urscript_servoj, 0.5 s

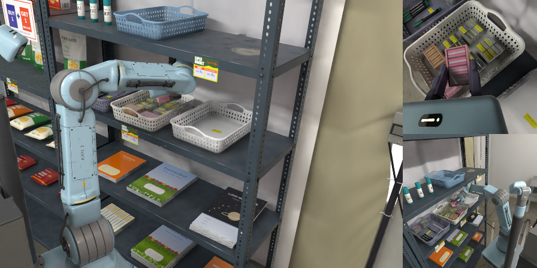R joints 96 -15 90 100 46 89 57, 486 216 107, 28 78 -56, 95 -29 8, 39. Torso joints 389. Base. Camera -257 -761 574, 61 65 -45, 74 -67 5
servoj([1.6678, -0.2568, 1.5790, 1.7468, 0.8052, 1.5501, 0.9960])
rq_move(118)
set_torso([0.389])
set_base([0.000, 0.000, 0.0000])

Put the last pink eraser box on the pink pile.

servoj([1.9786, -0.2183, 1.9368, 1.7129, 0.3859, 1.9841, 0.5669])
rq_move(151)
